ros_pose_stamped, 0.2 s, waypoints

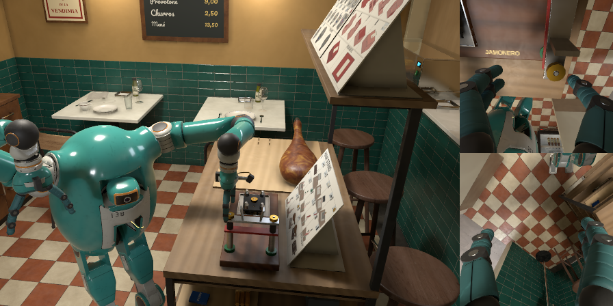R 301 -321 1194, 0 0 -100, 0 100 0, 126, tips 0 -75 146, 12 74 147, -12 74 147. L 451 207 1064, 0 -1 -100, 65 -76 0, 98, tips 0 57 146, 12 -58 147, -12 -58 147. Base. Camera 1226 -531 1767, -65 63 -42, 69 73 1
right_pose: {position: {x: 0.3010, y: -0.3209, z: 1.1938}, orientation: {x: -0.001, y: 1.000, z: -0.002, w: 0.001}}
right_gripper: {position: 0.1261}
right_thumb: {thumb_x: 0.0000, thumb_y: -0.0749, thumb_z: 0.1456}
right_index: {index_x: 0.0115, index_y: 0.0737, index_z: 0.1467}
right_middle: {middle_x: -0.0115, middle_y: 0.0737, middle_z: 0.1467}
left_pose: {position: {x: 0.4513, y: 0.2067, z: 1.0637}, orientation: {x: 0.938, y: 0.347, z: -0.002, w: 0.003}}
left_gripper: {position: 0.0975}
left_thumb: {thumb_x: 0.0000, thumb_y: 0.0571, thumb_z: 0.1460}
left_index: {index_x: 0.0115, index_y: -0.0576, index_z: 0.1466}
left_middle: {middle_x: -0.0115, middle_y: -0.0575, middle_z: 0.1466}
base: {forward: 0.0000, left: 0.0000, turn_left: 0.000}

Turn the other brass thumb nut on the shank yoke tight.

right_pose: {position: {x: 0.3013, y: -0.3205, z: 1.1940}, orientation: {x: -0.001, y: 1.000, z: 0.000, w: 0.000}}
right_index: {index_x: 0.0115, index_y: 0.0736, index_z: 0.1468}
right_middle: {middle_x: -0.0115, middle_y: 0.0736, middle_z: 0.1468}
left_pose: {position: {x: 0.4654, y: 0.2261, z: 1.0637}, orientation: {x: 0.938, y: 0.347, z: -0.002, w: 0.004}}
left_gripper: {position: 0.0992}
left_thumb: {thumb_x: 0.0000, thumb_y: 0.0580, thumb_z: 0.1452}
left_index: {index_x: 0.0115, index_y: -0.0579, index_z: 0.1464}
left_middle: {middle_x: -0.0115, middle_y: -0.0569, middle_z: 0.1467}
base: {forward: 0.0001, left: -0.0001, turn_left: 0.000}
